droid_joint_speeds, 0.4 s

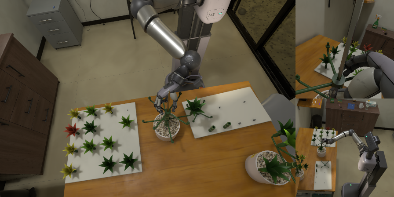R joints 117 57 56 96 52 79 -33, 601 -347 269, 59 -1 -81, 0 -100 2, 34, tips 12 16 104, 20 63 106, 5 63 105, -8 34 55. Torso joints 843. Base. Camera 827 -409 807, -48 -1 -88, 13 99 -9

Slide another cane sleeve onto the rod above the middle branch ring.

[0.24, 0.15, 0.04, 0.39, 0.02, 0.26, 0.03, 0.56, 0.000, 0.000, 0.000, 0.000, 0.000, 0.000, 0.000, 0.000, 0.000, 0.000, 0.000, 0.000, 0.000, 0.000, 0.000, 0.000]
